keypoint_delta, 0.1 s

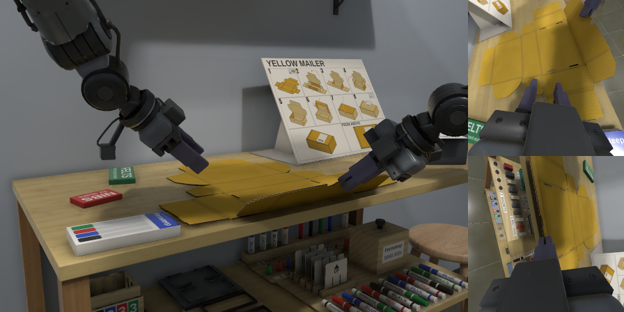R 206 208 767, -66 66 35, -38 -70 60, 3. L -67 168 780, 63 66 42, 25 35 -90, 35. Base. Camera 254, 0 21 98, 100 0 0

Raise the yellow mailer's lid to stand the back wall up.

R495491508506509491508517487 L471496515504494513518474506 B500500500
